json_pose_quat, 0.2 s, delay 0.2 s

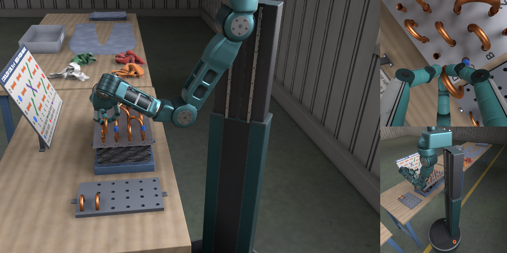R 208 -425 214, -31 -20 -93, 54 76 -35, 7, tips 0 -12 152, 10 6 152, -10 6 152. Base. Camera 1291 360 869, -82 -34 -46, -40 92 3
{"arm": {"position": [0.208, -0.425, 0.214], "rotation": [0.118, -0.310, -0.932, 0.148], "gripper": 0.007, "thumb": [0.000, -0.012, 0.152], "index": [0.010, 0.006, 0.152], "middle": [-0.010, 0.006, 0.152]}, "base": [0.000, 0.000, 0.000]}

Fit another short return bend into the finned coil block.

{"arm": {"position": [0.125, -0.486, 0.233], "rotation": [0.118, -0.309, -0.931, 0.151], "gripper": 0.000, "thumb": [0.000, -0.003, 0.147], "index": [-0.002, -0.002, 0.144], "middle": [0.002, -0.002, 0.144]}}
